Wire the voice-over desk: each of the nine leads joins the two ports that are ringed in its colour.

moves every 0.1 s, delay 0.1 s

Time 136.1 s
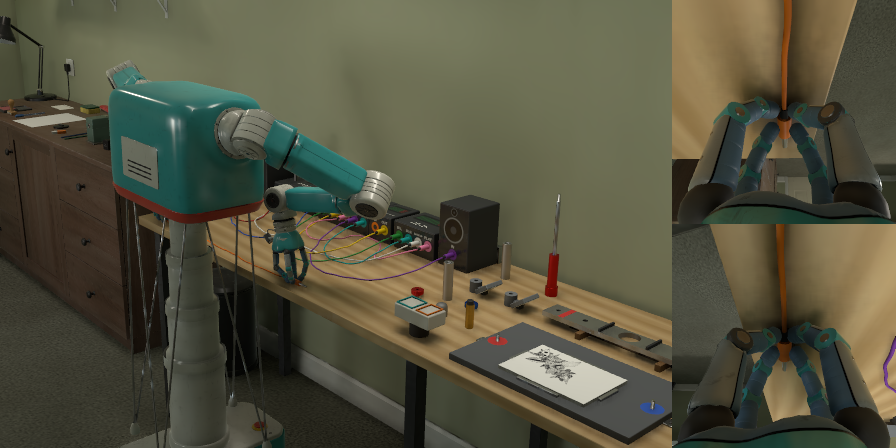C518 R472705783515597482598484493015t500488623i513500623m500516624r485500624e523639752 L363706915484597518490517402014t500513623i514500623m500485624r484500624e335596929

Rt500512492i481500488m500477487r522500487 L499503501t500502500i496500500r499500499
R501503499t500514492i479500487m500476486r523500486 Lt500498499i497500499m500506497r505500498
Ri480500488 L499503501t500492496i490500494m500516492r515500494
Ri481500488 Lt500487493i483500489m500523487r523500488
Rt500512493 Lt500485492i480500487m500525485r524500486
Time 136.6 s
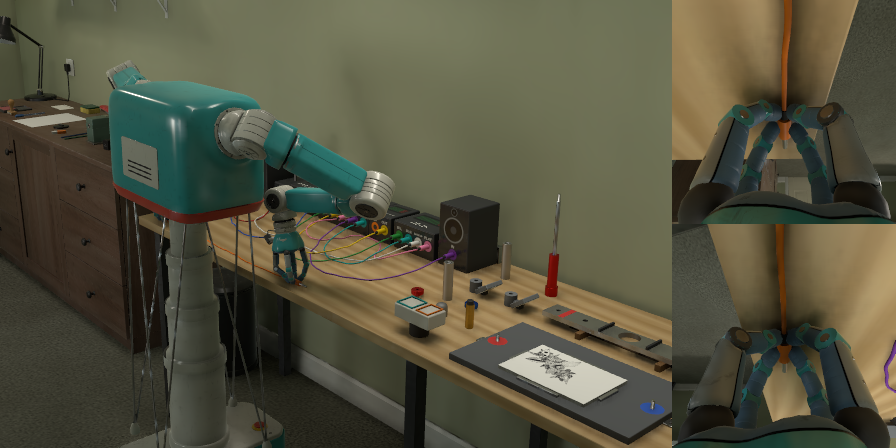C518 R472706783515597481598483493012t500489621i511500622m500515623r486500623e522639752 L363706915484597518490517402011t500511622i511500622m500486623r485500623e335596929

hold
hold
R502493501500497500500 L502491501500504500500
R504484504500493500500 L507479501500509500500
R507475512500487500500t500510495i484500491m500480489r520500489 L518471500501515500500t500489494i484500491m500521488r520500489
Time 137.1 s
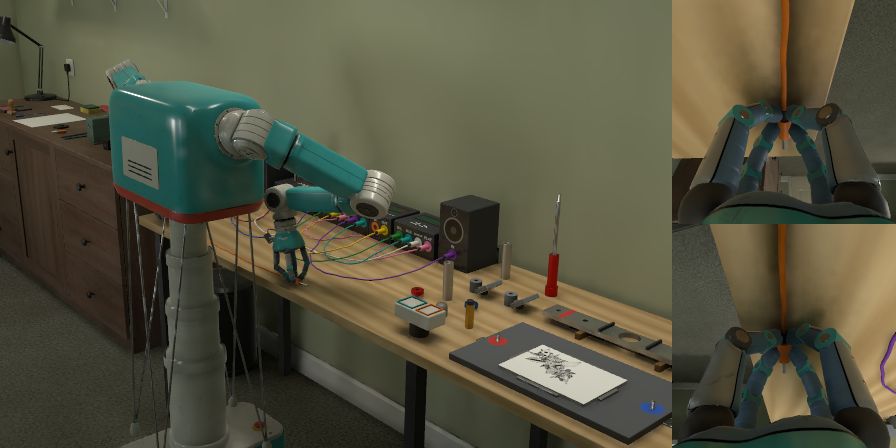C518 R473703784516597482599483498012t500489621i511500621m500515623r486500623e523638753 L364702915486597519484517403011t500511622i510500622m500486623r485500623e334594928

R510472519500482499500t500508496i487500493m500483491r517500491e510475522 L529471499501520500500t500491495i487500493m500518490r517500491
R514477529500478500500 L540478500500523500500
R518484536500475500500t500510494i485500491m500481489r519500489 L549487500500525500500e535502513
R521491541500474500500t500512493i483500489m500479488r521500488 L555494500500526500500e547505515
R523496543500473500500t500513492i481500488m500477486r523500486 L558498500500526500500
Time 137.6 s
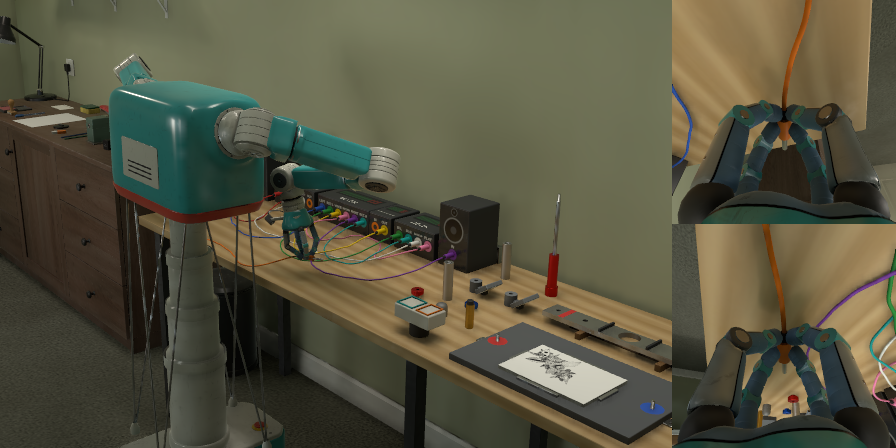C518 R482693801522597490591483538012t500489622i511500622m500515623r486500623e527624765 L387693915495597524444518419011t500511622i511500622m500486623r485500623e347592933

R524499545500473500500 L558500499500525500500
R524500545500472500500 L558500499500525500500
R524500545500472500500e500482516 L558499500500526500500
R524499545500472500500e499482516 L558499500500526500500
R524499545500472500500e498487514 L558500500500526500500
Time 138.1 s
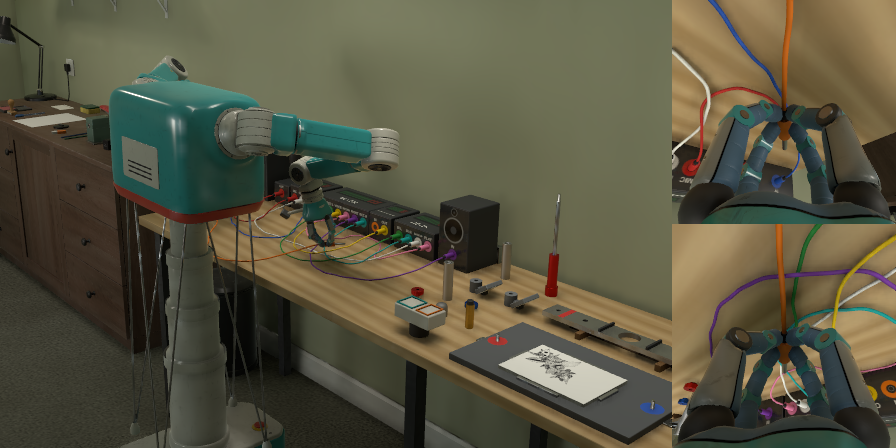C518 R497693829524597504556483581012t500490622i511500621m500515623r486500623e527614775 L423693915508597523411517459011t500511622i511500622m500486623r485500623e373594935

R524500545500472500500e496490516 L558500500500526500500
R523500545501473500500e495493516 L558500499500526499500
R523500543501474500500e494495516 L557500500500525499500
R522502538500478500500 L552502502500522500500
R521505531500483500500 L546504504500518500500
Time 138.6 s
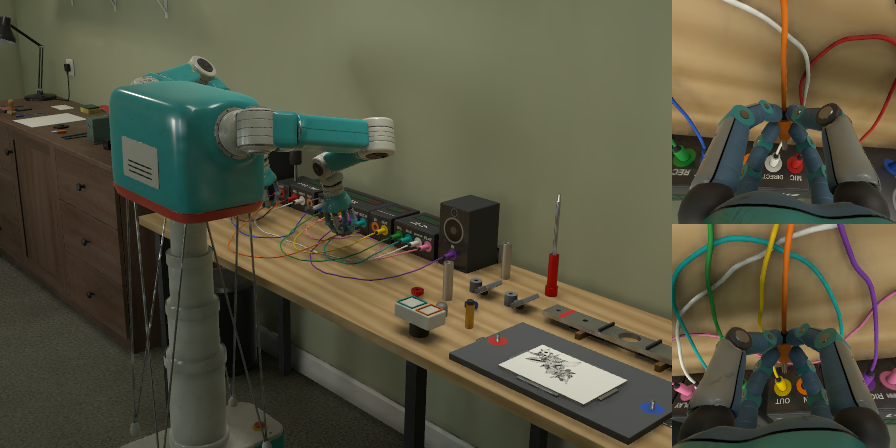C518 R508694850521597514517483597012t500490622i511500621m500515623r486500623e524611783 L452694916517597518402518498011t500511622i511500622m500486623r485500623e395594930

R516508522500490500500 L533507507500512500500e523506490
R511508513500496500500 L520509508500506500500
R506505505 L509506505
R501501501501499500500
hold
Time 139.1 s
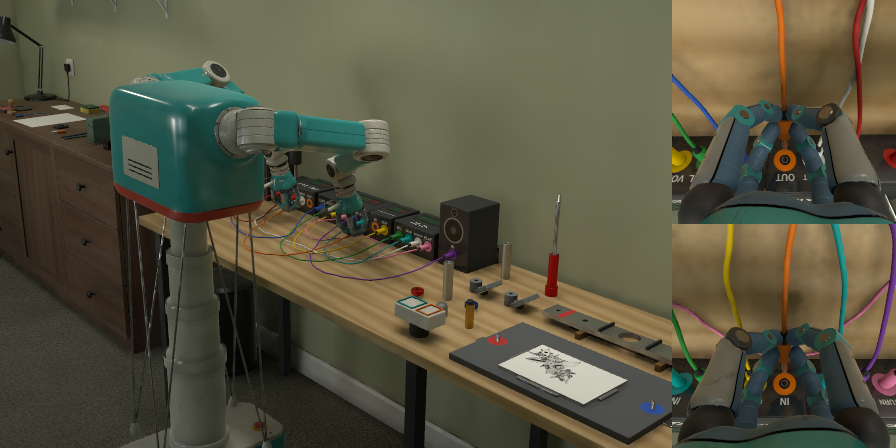C518 R514698857519597516508483598012t500490622i511500621m500515623r486500623e522613786 L463697919519597516402518510011t500511622i511500622m500486623r485500623e402597927

hold
hold
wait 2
R499498498
hold
hold
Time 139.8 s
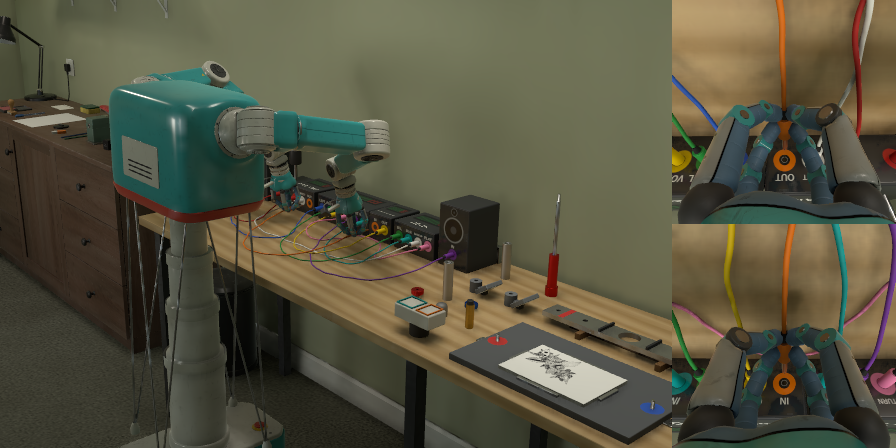C518 R514697857519597516507482598012t500490622i511500621m500515623r486500623e522613786 L462697919519597516402518510011t500511622i511500622m500486623r485500623e402597927

hold
R506496504499499501500 L505496505499501502500
R512494509498498502500 L511494510498501503500
R513495510498499502500 L513495510498501502500
R510497508 L510497508498501501500
R508498507 L508497507
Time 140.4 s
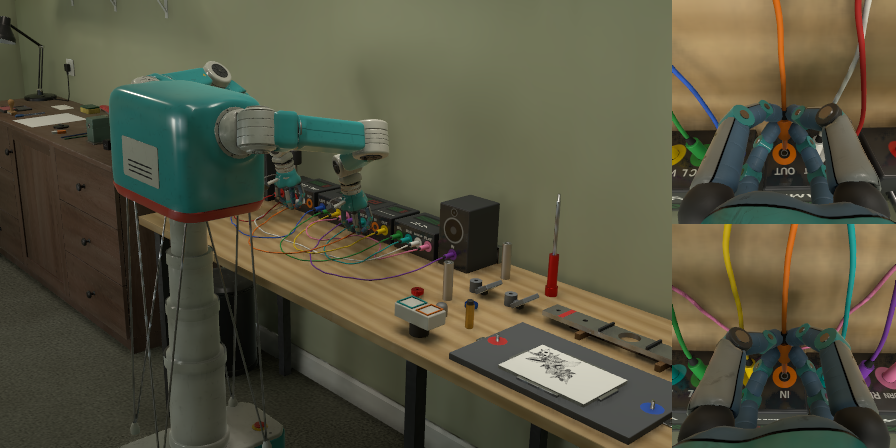C518 R518696860516598514506485599012t500490622i511500621m500515623r486500623e521613788 L467696923516598514402515510011t500511622i511500622m500486623r485500623e404598926

R507498507 L508498507
R507498507 L508499506
R508499507 L508499506501500500500
R510498508503499497500 L509499508503500497500i486500491m500519489r518500490
R510499509505499495500 L511499510505500494500t500488494i484500490m500521488r520500489
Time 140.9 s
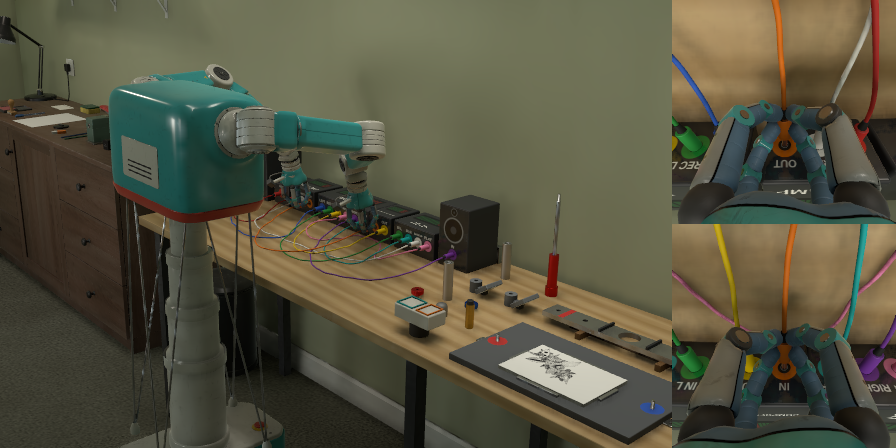C518 R522696864516598514506485599012t500490621i511500621m500515623r486500623e520615790 L471696926516598514402515511011t500511622i511500622m500486623r485500623e406600925

R511499509506500493500 L510499509506500493500t500487493i482500489m500523486r523500487e504497498
R512498509506501493500e500497502 L512498510506500492500t500486492i482500488m500524485r523500486
R513497509505500495500
L512497510
R509499506501500498500
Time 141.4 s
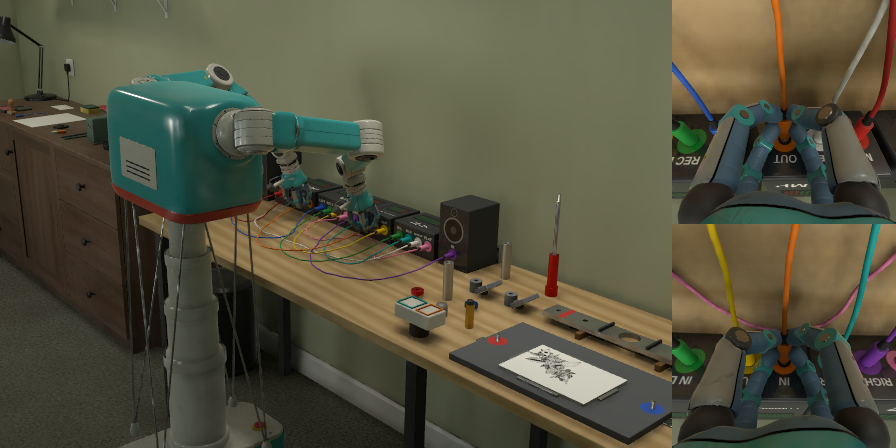C518 R524696866524595521504477597012t500489621i511500621m500515623r486500623e520614790 L472697927523595519403521512011t500511622i510500621m500486623r485500623e406599925

hold
hold
R508498505 L514497512
R509498506 L516497514
hold
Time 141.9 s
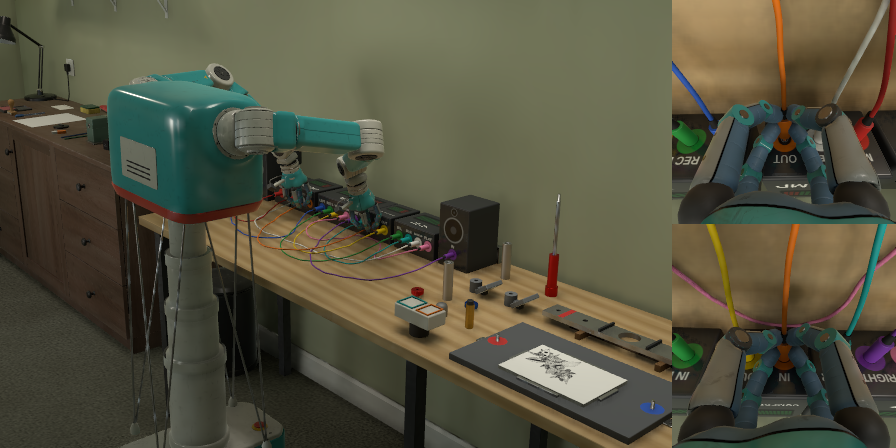C518 R525696866524595521504477597012t500489621i511500621m500515623r486500623e519614791 L472697927523595519403521512011t500511622i510500621m500487623r485500623e406599924

L516497513
hold
hold
hold
R504498502 L504499502
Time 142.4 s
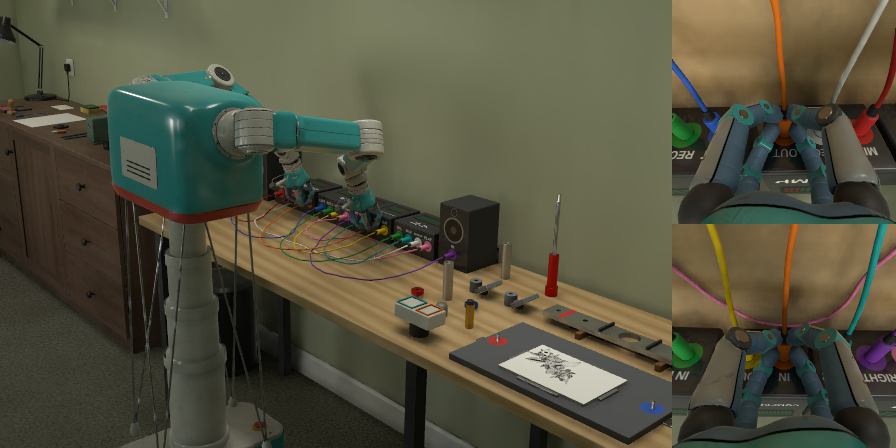C518 R525696866524595520504478597012t500489621i511500621m500515623r486500623e519614791 L474696929524595520403522512011t500511622i510500621m500486624r485500623e407599924

R500499499t500512493 L500499499i482500489
R499499499t500507495i487500492m500483490r517500490 L499499498t500492495i488500494m500517490r517500490
Rt500497500i500500499m500496497r504500497 Lt500502499i501500499m500504496r505500496
Rt500491502i508500502m500505500r495500500 Lt500509501i510500502m500494499r496500499
Rt500490502i510500502m500506500r493500500 Lt500510501i511500502m500492499r495500499
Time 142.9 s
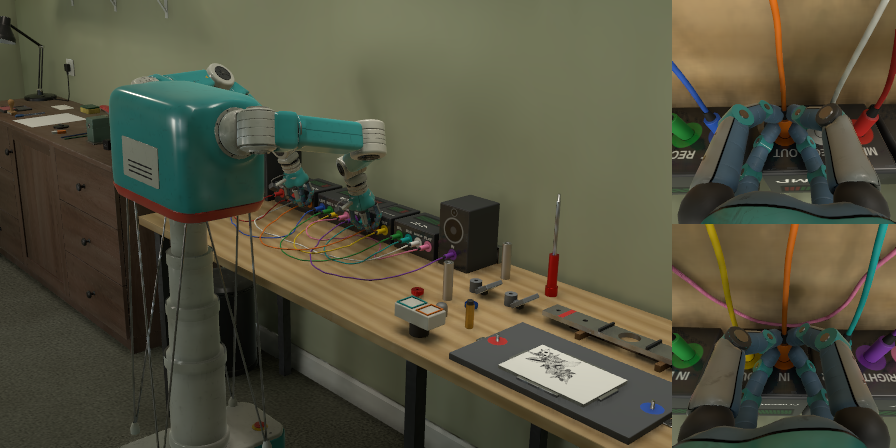C518 R525696866525594521504477597016t500487622i513500622m500515623r485500623e520614790 L473696928525595521403523512014t500514622i512500621m500486622r484500623e406599925

Rt500490502i510500502m500507501r493500500 Lt500510502i512500503m500492501r494500501
Rt500496501i506500501 Lt500504501i506500502m500495501r495500501
R499498499i502500500m500501500r498500500 Li502500501m500498501r498500501
Rt500501500i499500500 L499498500t500499500i499500500
R499498499 Lr501500500
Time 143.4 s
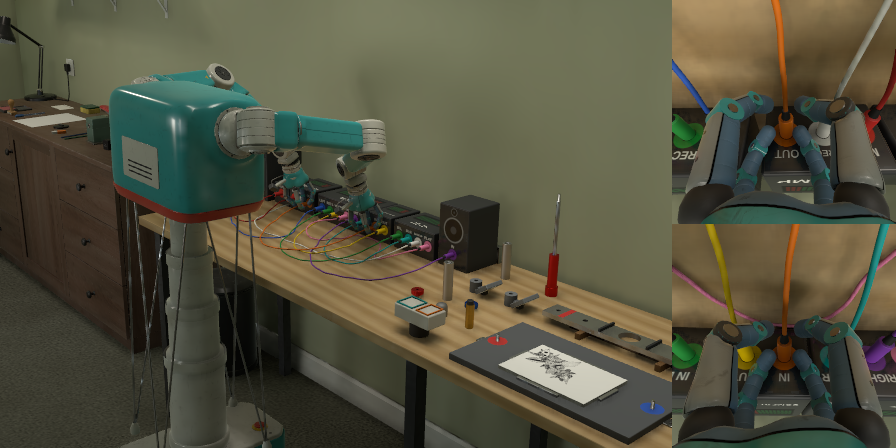C518 R524696866525594522504477597029t500479624i521500623m500521623r479500623e520614790 L473696928525594521404523512030t500522624i521500624m500479623r478500624e406599925

R499498498 L498498499m500501500
R498498498 L497497498
R497495497 L496495497
R495487495 L495488496
R492479493 L492479494
R484473487 L485472487
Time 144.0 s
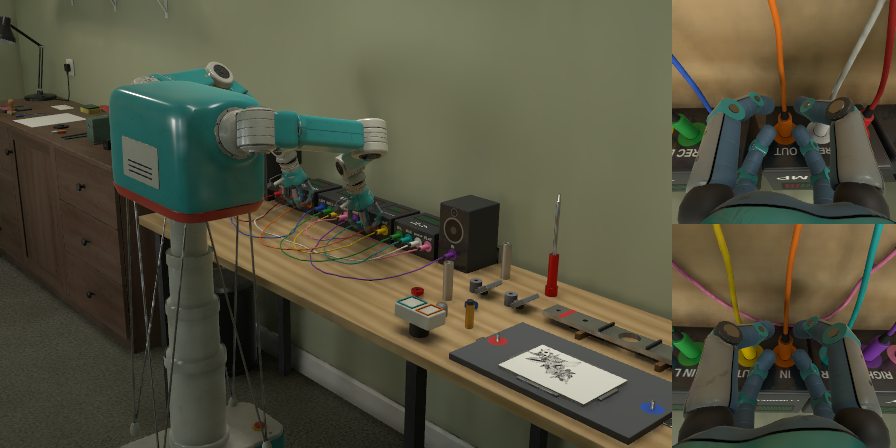C518 R523693864525594522504477597029t500479623i521500623m500521623r479500623e522610788 L472693927525594521403523512028t500521624i521500623m500479623r479500623e403595926

R478470481 L479470483501500500500
R479475482e507482490 L480475483
R485483487e504486494 L485483487
R492492493 L491491494
R497497497
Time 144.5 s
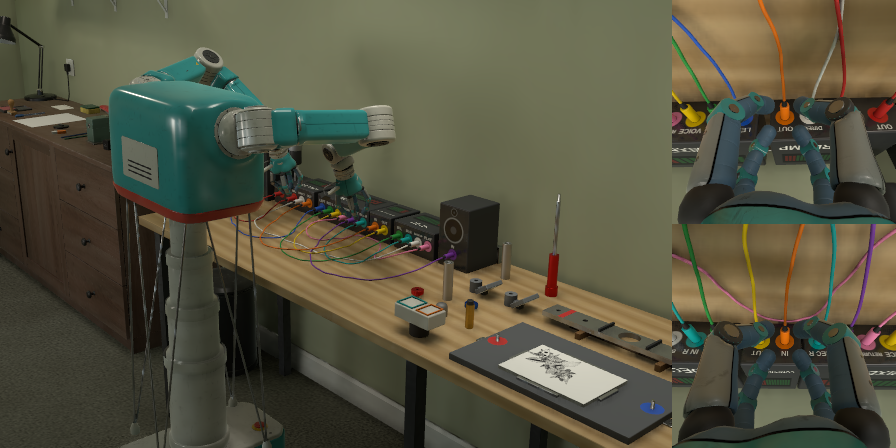C518 R514681857525594522504476597029t500479623i521500623m500521623r479500623e525602783 L463681919526594521404523512028t500521624i521500623m500479623r479500623e397586928

hold
L500499499
hold
hold
hold
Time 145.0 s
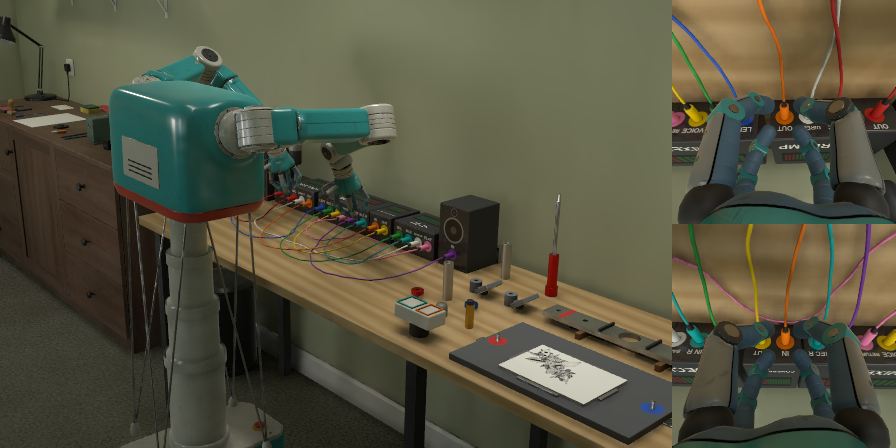C518 R514682856525594522504477597029t500479623i521500623m500521623r479500623e525602783 L463681919525594521403523512028t500521624i521500623m500479623r479500623e397586928

L500499499
hold
hold
hold
hold
hold
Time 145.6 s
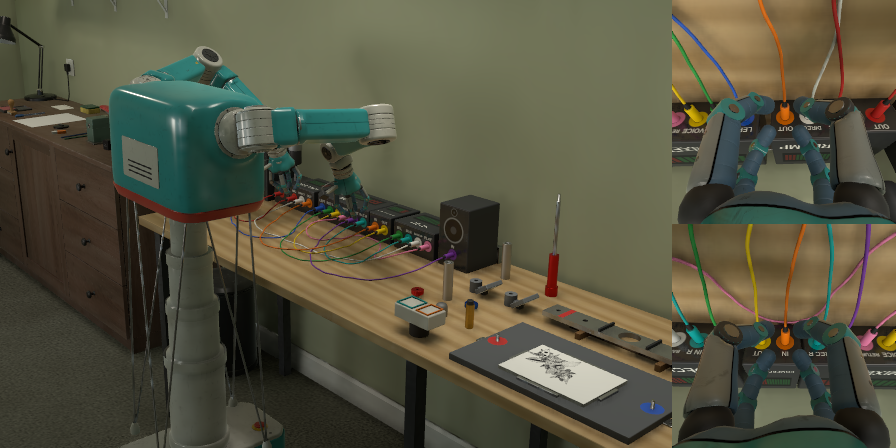C518 R514682856525594522504477597029t500479623i521500623m500521623r479500623e525602783 L463681919525594521403523512028t500521624i521500623m500479623r479500623e397586928

hold
hold
hold
hold
hold
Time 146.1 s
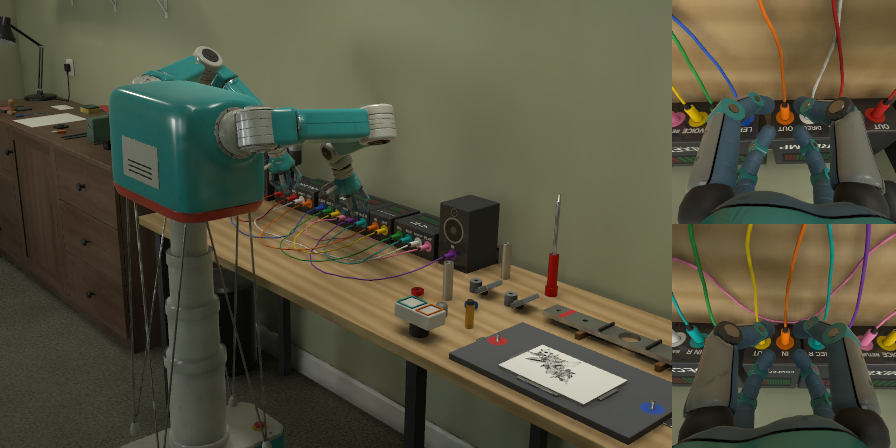C518 R514682856525594522504477597029t500479623i521500623m500521623r479500623e525602783 L463681919525594521403523512028t500521624i521500623m500479623r479500623e397586928

done
